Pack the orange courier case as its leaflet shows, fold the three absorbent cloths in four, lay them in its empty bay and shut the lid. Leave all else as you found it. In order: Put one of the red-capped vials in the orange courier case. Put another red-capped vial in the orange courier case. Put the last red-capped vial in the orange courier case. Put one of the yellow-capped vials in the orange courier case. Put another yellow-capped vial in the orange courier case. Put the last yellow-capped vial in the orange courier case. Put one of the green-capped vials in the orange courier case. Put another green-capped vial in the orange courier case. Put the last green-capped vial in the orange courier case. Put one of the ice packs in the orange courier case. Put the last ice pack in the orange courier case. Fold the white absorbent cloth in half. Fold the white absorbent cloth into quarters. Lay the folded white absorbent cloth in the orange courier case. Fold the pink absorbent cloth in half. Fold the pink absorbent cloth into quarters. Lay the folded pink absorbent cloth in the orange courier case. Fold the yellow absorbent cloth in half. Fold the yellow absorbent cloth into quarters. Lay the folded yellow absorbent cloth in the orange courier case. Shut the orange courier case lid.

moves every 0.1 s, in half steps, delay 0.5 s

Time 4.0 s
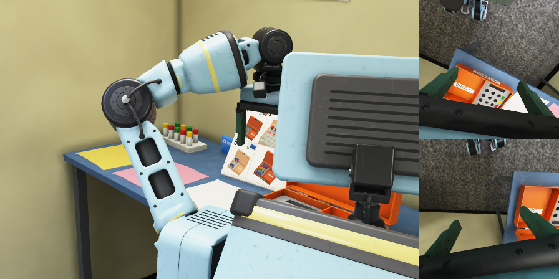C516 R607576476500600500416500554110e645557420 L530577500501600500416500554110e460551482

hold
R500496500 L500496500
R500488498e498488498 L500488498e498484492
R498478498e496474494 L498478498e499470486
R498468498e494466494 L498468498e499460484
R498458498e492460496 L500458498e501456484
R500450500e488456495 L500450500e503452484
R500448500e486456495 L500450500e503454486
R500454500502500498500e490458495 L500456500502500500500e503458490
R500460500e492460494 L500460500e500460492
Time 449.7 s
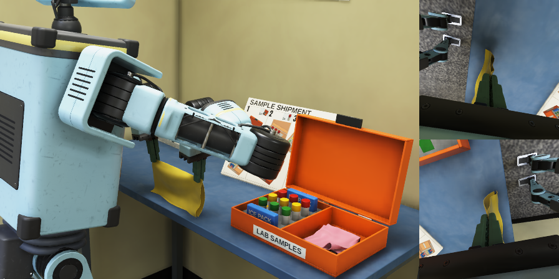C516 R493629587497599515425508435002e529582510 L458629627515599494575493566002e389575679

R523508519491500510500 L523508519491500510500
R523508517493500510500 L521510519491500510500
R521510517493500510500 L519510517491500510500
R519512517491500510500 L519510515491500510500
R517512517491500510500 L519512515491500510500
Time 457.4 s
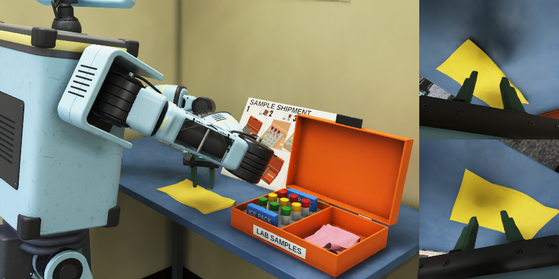C516 R493642608505598518404500528042e521592528 L492643637493597478596501471042e421577660

R473506510500532500500 L511504481496532500500e528492468
R477506511500528500500 L511504483496530500500e526492469
R479506509500524500500 L511502485498524500500e524496471
R484506505500518500500 L507506488498518502500e517502479
R492500506502512500500 L504502494500512500500
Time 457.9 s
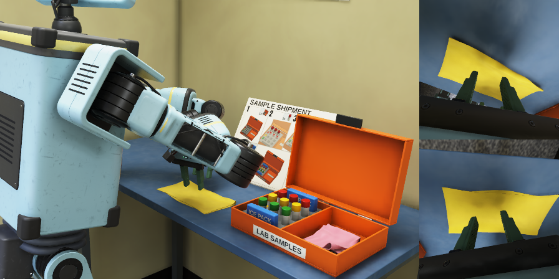C516 R485644611511598515420500560042e515597535 L495644630483596479580501440042e429577652

L502500496500504500500
hold
hold
hold
R500510500 L500510500
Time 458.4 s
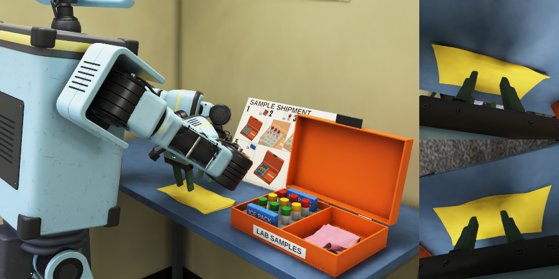C516 R480645613514598513434500575042e510601539 L497645627478596480566500425042e434576645

R500520500 L500520500
R500524500 L500526500
R500524502 L502526500
R500524502 L502526500
R500524502e498502502 L500524500
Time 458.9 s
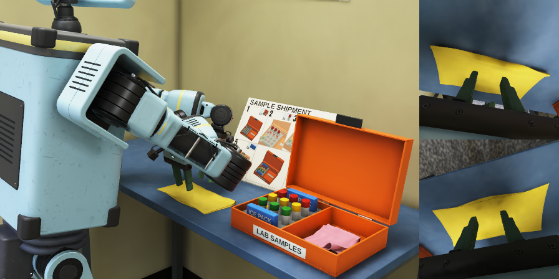C516 R480646613514598513435499576042e510601539 L497645627478596481566500425042e434577645

R500522502 L500522500
R500520502 L500520500
R500512500 L500512500
hold
R500504500498500500500 L502502502
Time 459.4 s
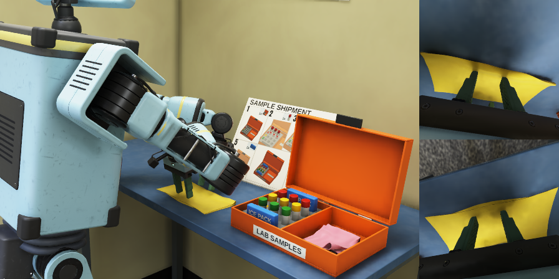C516 R480652613514598513435500576042e509603539 L497652627478596480566500425042e435580641

hold
hold
L500502500
R500504498500500500493 L500504500500500500493
hold
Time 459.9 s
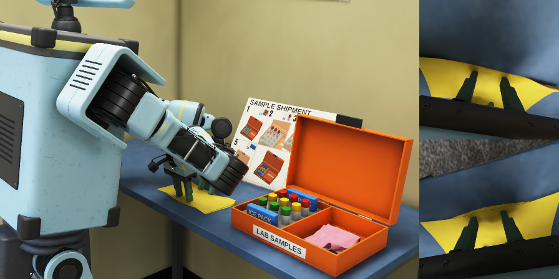C516 R480655614514598512435500576042e509603539 L497655627478596481566500425042e435581640

hold
hold
R498504500500500500496 L500504502500500500496
hold
hold
R500504498498500500492 L500504502502500500492
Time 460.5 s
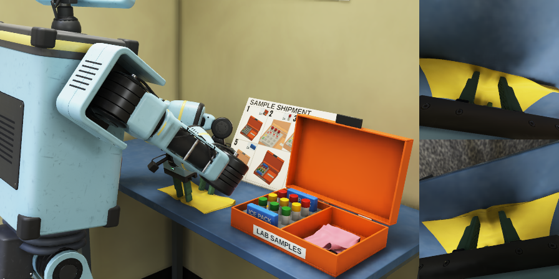C516 R480655614514598513434500576036e509603539 L498655626478596480566500425036e436581640

hold
R500504500500500500503 L500504500500500500500
hold
hold
hold
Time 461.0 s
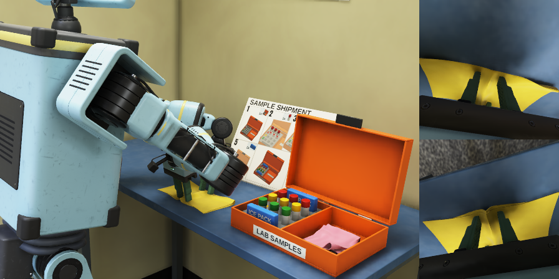C516 R480655614515598512435500576024e508603539 L498655627478596481565500424025e436581640

L500504502500500500503
hold
hold
R500504498500500500490 L498504500500500500490
R500504498500500500490 L498504500500500500490
L500504502500500500495
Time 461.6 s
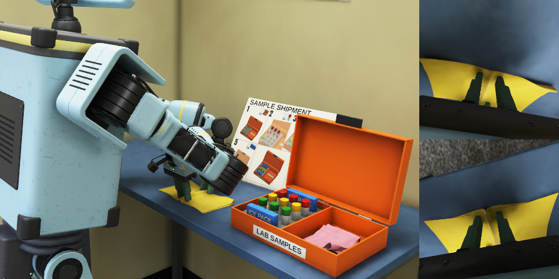C516 R480655614515598513435500576027e508603539 L498655627478596481565500424027e436581640

R500504498498500500504 L500504502500500502503
hold
hold
R498504500
R498504500500500502490 L500504500500500500490
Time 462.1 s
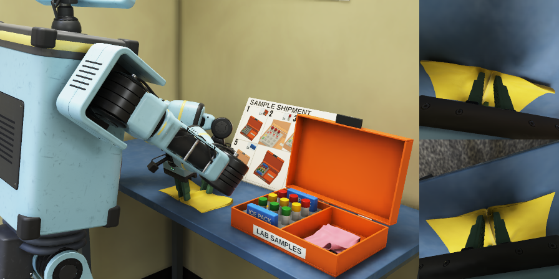C516 R480655614515598513435500576017e509603539 L498655627478596480565499424019e435581640

R500504500500500502490 L500504500500500500490
R500504498500500500490
R500504498500500500503 L498504502502500500503
R500504500498500500497 L498504502502500500497
hold
hold
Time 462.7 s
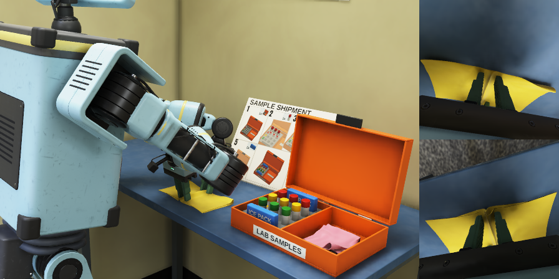C516 R480655614514598513435500576012e508604539 L498655626478595480565500424011e436581639

hold
L500504502500500500495
hold
L500504500
hold
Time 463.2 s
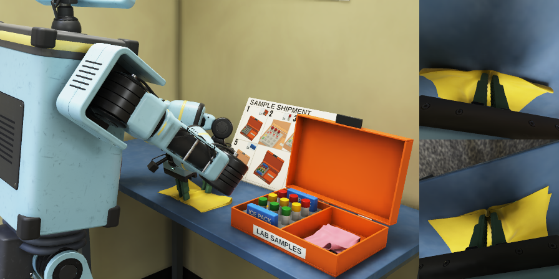C516 R480655614515598512435500576009e508603539 L498655627478596481565500424008e436581639

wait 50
R498498498 L500498500
R498492498 L500492500
R500486500500500500495 L500486500
R500484500 L500484502
R500486500 L500484500
R500488500 L500484500
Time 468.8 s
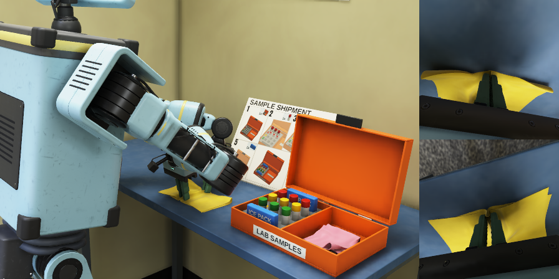C516 R480654614515598512435500576008e508603539 L498655627478596481565500424002e436581640

R500488500 L500486500
R500486500 L500486500
R498486500 L500486500
R498490500 L500486500
R500496500
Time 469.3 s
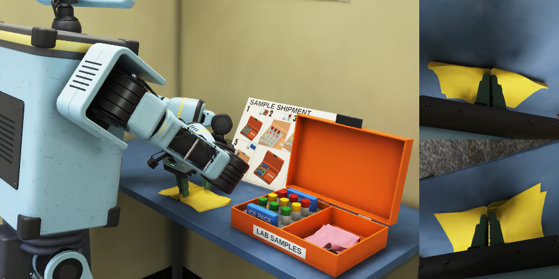C516 R480651614515598512435500576005e509602539 L498651627478596481565500424002e435579642

R500498500 L500498500
hold
hold
R500488498 L498486500
R500472498 L498472500e497480512
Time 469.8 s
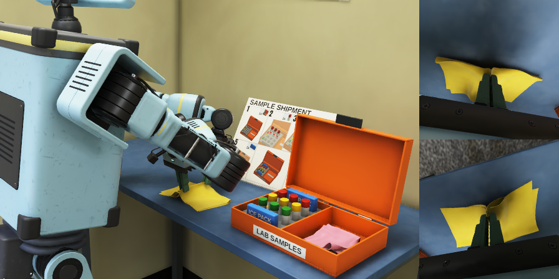C516 R480647614515598512435500576005e510601540 L498647627478596481565500424002e435578643

R500464500 L500464502
R500462500 L500462502
R500462498500500502500 L498462500
R502460498e514480507 L500460502
R502460498e519468509 L500460500
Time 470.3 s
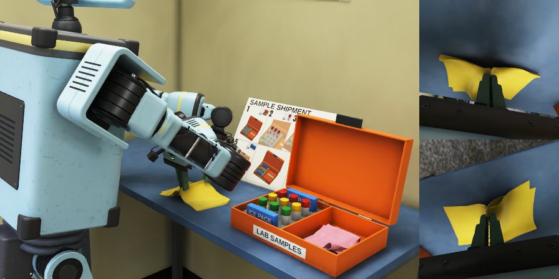C516 R480644614515598512435500576005e510600540 L497644627478596481565500424002e434576645

R502462496e521458509 L498462500
R504460494e524454505 L498460500
R505464490500498500500e524454501 L496462496500498500500
R503472488500494500500e522462497 L496472494500492500500
R505476490500490500500e520468495 L496478496500488500500
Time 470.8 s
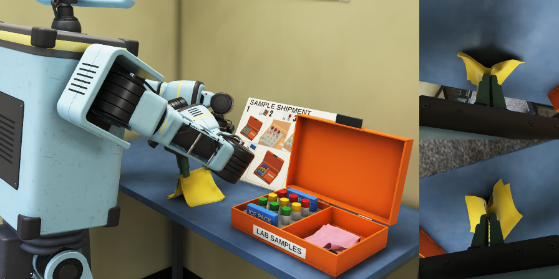C516 R480633613514598513434500576005e513595542 L497633627478596481565500424002e434571648

R507484490500486500500e519468491 L496484496500486500500
R507486490500482500500e517474489 L498486496500482500500
R507484490500482498500 L498486494500482498500
R505488488500482500500 L496490492500482498500
R507488488500482500500 L496488492500482500500
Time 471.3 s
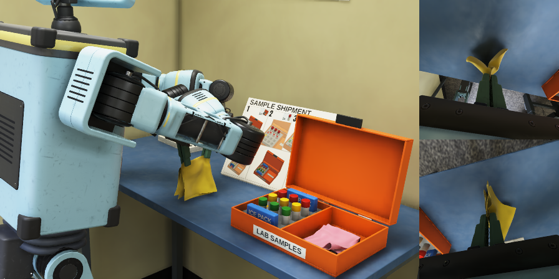C516 R481624611514598513431500573005e519583542 L496624626479596480569500428002e432567652

R507490486500482498500 L496488492500482500500
R507490484502482498500 L496490492500482500500
R507490482500482500500 L496490494500482498500
R507490482500482500500 L496492492500482498500
R507490484500482498500 L497492490502482500500
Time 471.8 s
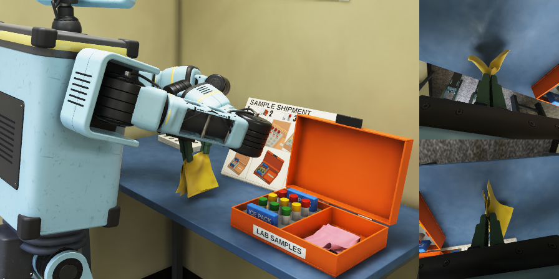C516 R483620608512598516420500560005e523579539 L496620624484596477581499441002e430566655

R509490484500480498500 L497492488502482500500
R509490484500480500500 L497490488500482498500
R509492483500482500500 L497490488500482498500e489492509
R509492483500482498500 L497492488500482500500
R509492483500482498500 L497492486500482498500
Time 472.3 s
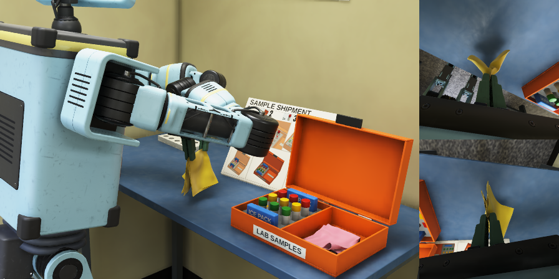C516 R485618603511598519411501545005e526576533 L495618622489596475590499456002e427566658

R509494481500482498500 L495494486500482498500
R509492481500482498500 L497492486500482498500
R509492481500482498500 L497494484500482498500
R509494481500482498500 L497494484500482498500
R509494481500482498500 L497494484500482498500
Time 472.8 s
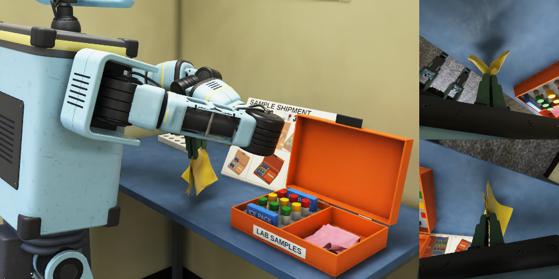C516 R488615598508598521404502528004e529574526 L494615618495596474596498472002e425565660

R509494481500482498500 L497494482500482498500
R509494479500482498500 L497494482502482498500
R511494481500482498500 L497494482502482498500
R511494481500482498500 L497496480500482498500
R511494479500482498500 L497496480500482498500
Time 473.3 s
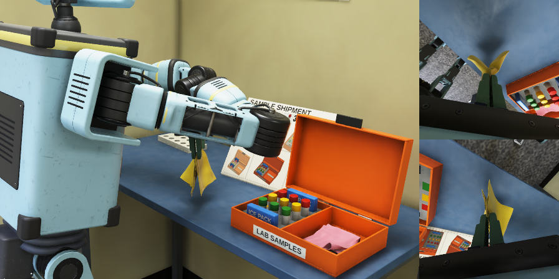C516 R490613593506597523401504511004e531572518 L493613614501597474599496489002e423566662

R509494479500482498500 L497494482500482498500
R509494479500482498500 L497494482500484498500
R511494479498482498500 L495496480500482498500
R511496481498482498500 L497496480500482498500
R509496483500482498500 L497496482500482498500e504492500
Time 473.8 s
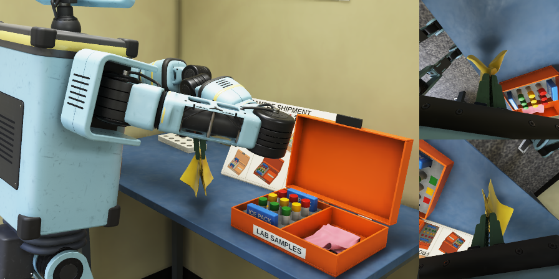C516 R493612587504597524400506494004e532570510 L492612608507597475600494507002e422566662

R509496483500482498500 L497496480500482498500
R509496483498482498500 L497496480500482498500
R509496483498482498500 L497494480500482498500
R509496483498482498500 L497496480500482498500
R511496483498482498500 L497496478500482498500
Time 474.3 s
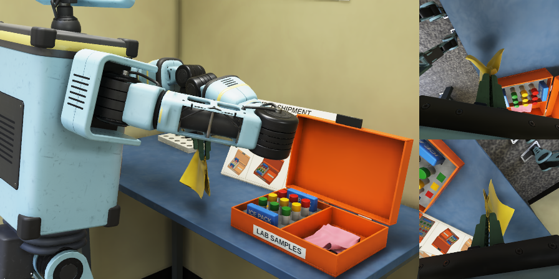C516 R496610582502597525403508476004e532568502 L491610603513596476597492524002e423565662

R509496483500482498500 L497496478500482498500
R509496483500482498500 L497496478500482498500
R509498483498482496500 L497496478500482498500
R509498483498482496500 L495496478500482498500
R509496483498482498500 L497498478500482498500
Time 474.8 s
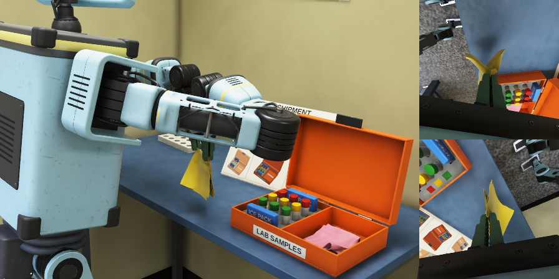C516 R498609577499597524409509460004e532566496 L490609597519596479591491540002e424565661

R511496483498482498500 L497498478500482498500
R511496485500484498500 L497496480500482498500
R509498486500486498500 L497496482500486498500
R507498488498488498500 L497498488500490498500
L498500494500494500500
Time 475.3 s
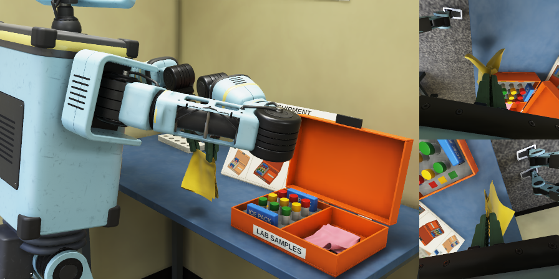C516 R501608573498597523418511444004e531564489 L489608590524595482582489556002e427565659

R502500496 L498500500
hold
L500500502500500500500
hold
hold
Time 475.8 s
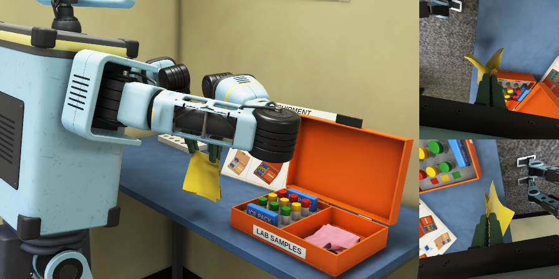C516 R502607570496597522425512435004e531563485 L489607586528595485575488565002e429565656

hold
B500498500
B500494500
B500490500
R504500498500500500500 B499486500
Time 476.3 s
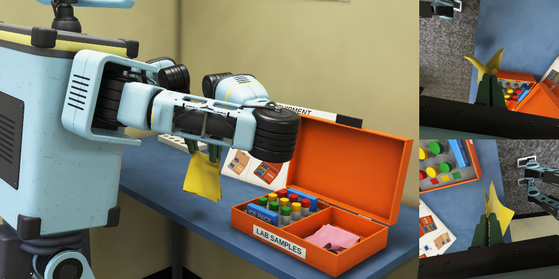C516 R502607569496597522425512435004e530563485 L489607586528595485575488565002e429565656

R502500498 B499483499
B499480499
B499477499
L500500502 B499474500
B500472500
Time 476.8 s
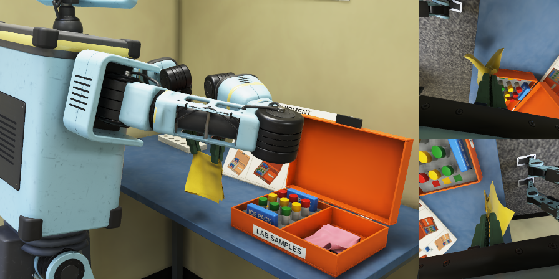C516 R505607567496597522425512435004e533563482 L491607583528595485575488565002e431565653

R502502498 B499469499
B499467499
B499465499
B499464499
B499463499
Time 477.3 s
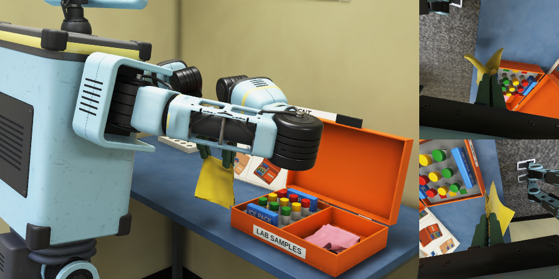C516 R513607556496597523425512435004e541563471 L500607572528595485575488565002e440565643

B499463499
B498463499
B498462499
B499463500
B499464500
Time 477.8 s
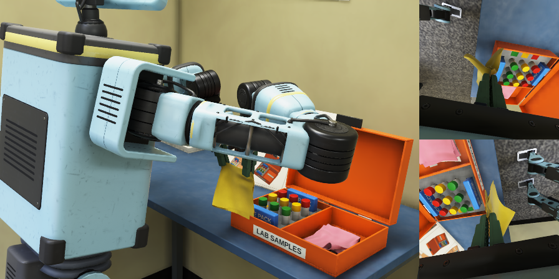C516 R526607540496597523425512435004e554563455 L512607557528595485575488565002e453565628

B499465499
B499466499
B499469499
B499471499
B499473499
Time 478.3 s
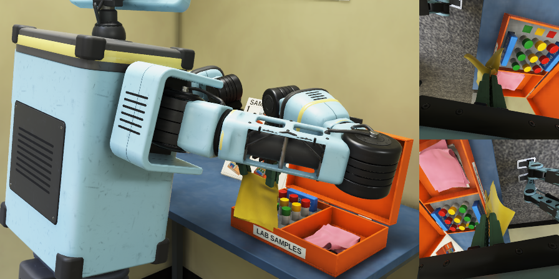C516 R539607524496597523425512435004e566563439 L525607540528595485575488565002e466565612

B499476500
B499480500
B499483500
B500486499
B500489499
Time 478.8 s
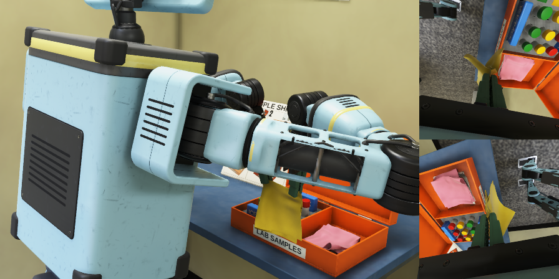C516 R550607510496597523424512436004e577563425 L536607527528595485576488564002e477565598

B500493500
hold
hold
hold
hold
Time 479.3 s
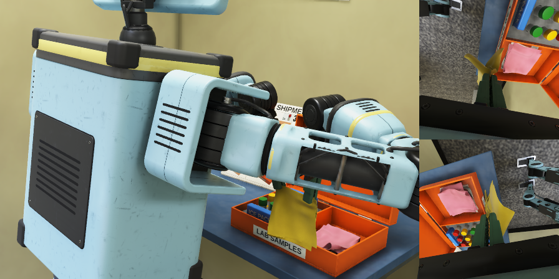C516 R556607503496597523424512436004e582563418 L542607519528595485576488564002e483565591

hold
R500500498500500500500 L500500500500500500500
R500500500 L500500500
hold
hold
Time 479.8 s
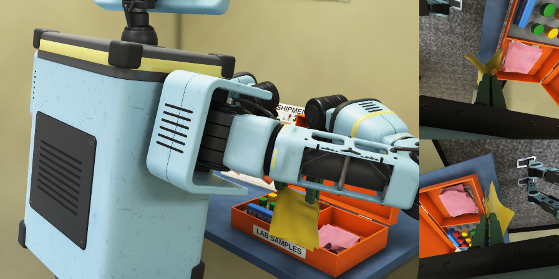C516 R556607503497597523424512436004e583563418 L542607519528595485576488564002e483565591

hold
hold
hold
hold
hold
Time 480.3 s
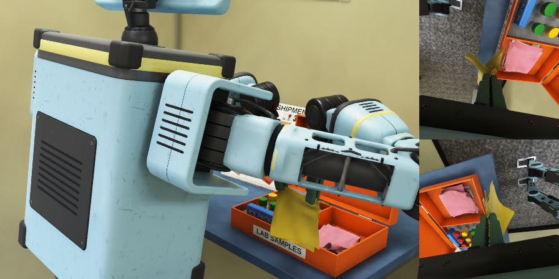C516 R556607503496597523424512436004e583563418 L542607519528595484576488564002e484565590

R494512494 L492512498502498500500
R487524489500498498500 L484524493502498498500
R487534489 L483532491502498498500
R490540491500498498500 L486538495
R500544496 L494544500502500500500
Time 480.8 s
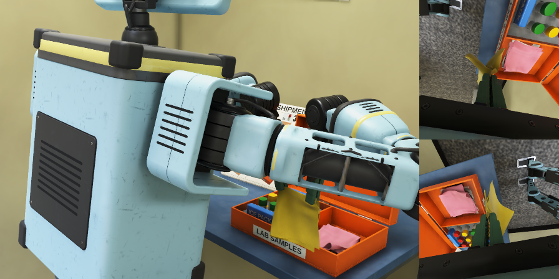C516 R556607503496597523424512436004e583563418 L542607519528595484576488564002e483565591

R506542502500500498500 L502542506
R516536509 L511536515
R523528515 L517528521
R527520520 L523520525
R529514522 L524516527
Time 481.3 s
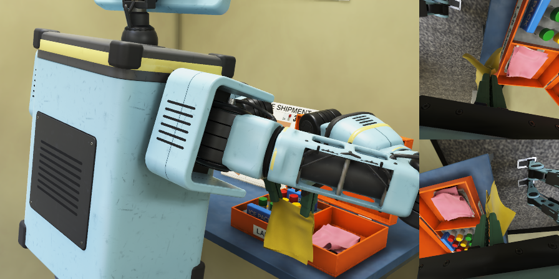C516 R553617501497597523425513435004e582567416 L539616517529595486575486565002e482570590

R531512522 L526514528
R531512522 L526512528
R531512524 L526512528
R531512524 L526512530
R531510522498500500500 L526510528500500502500
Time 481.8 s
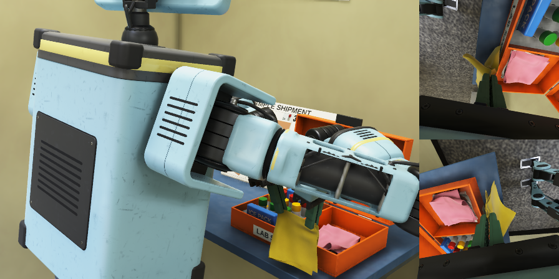C516 R558624506497597524425514435004e582571419 L545623522529595486575486565002e481573591

R529508520 L525508525
R529508520498500500500 L525508525500498502500
R529506520498500502500 L525506525498498502500
R529506522 L525506525498500504500
R529506522498500500500e505496522 L523508525e506492496
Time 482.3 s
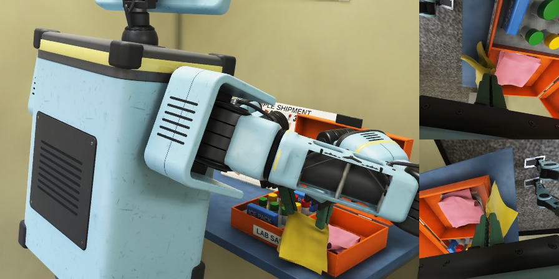C516 R566627513497597523425513435004e583573424 L552627529529595486575487565002e481574590

R529506520496500500500 L523508525500500502500
R529506520496500502500 L525506525498500502500
R527506518 L523506523
R523506515498502500500 L519504521500498502500
L509502515
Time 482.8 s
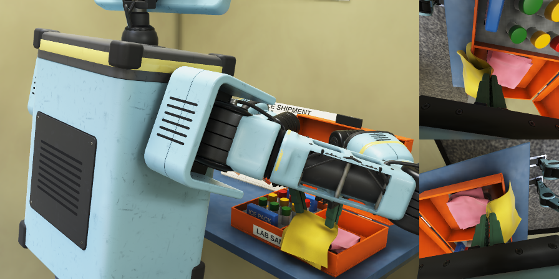C516 R574629519495597522425511434004e583573430 L560629535527595484575490565002e482574589

R506500500
hold
hold
hold
hold
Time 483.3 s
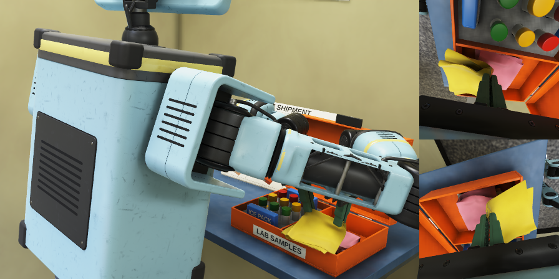C516 R578631523493598520425508435004e584574435 L565630539526595483575491566002e484574587

hold
hold
hold
hold
hold
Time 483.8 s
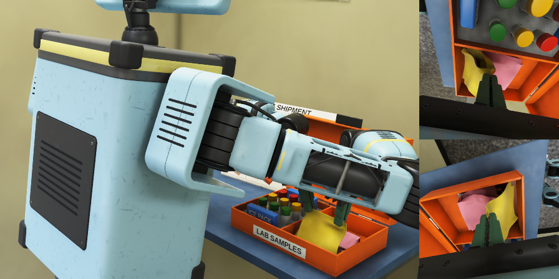C516 R578631523493598520425509435004e584574435 L565630539526595483575491566002e484574587

R512502505498500500500 L507502510500500502500
R521506511 L515504517
R525508516498500500500 L519506521500500504500
R525506516498500500500 L521508523
R525506516 L519508523
R523508515496500500500 L517508521500500502500
R521510513 L517510521
R521512513 L517512521500500502500
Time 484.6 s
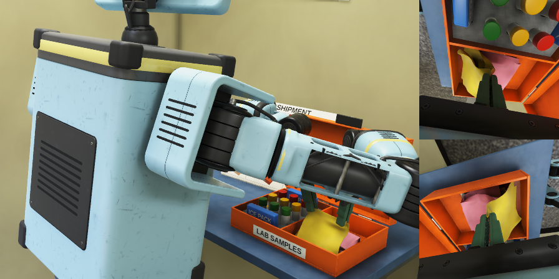C516 R581632526493598520425508435004e584574438 L568631542525595482575493565002e485574586

R521514511 L515512519
R519514509498500500500 L515512517
R519514509 L513514517500498502500
R519514509498500500500 L513514517
R517514509 L513514517500500502500
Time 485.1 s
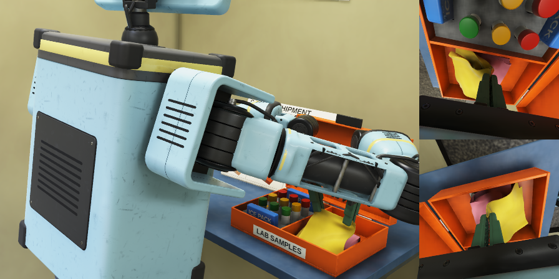C516 R587634531492598518425506434004e584575444 L573634547523595482576494565002e487575582

R516514509496502500500 L511514517
R516514507496502502500 L509514515500500502500
R514512505 L507512512
R510508501 L504506508
L500502506
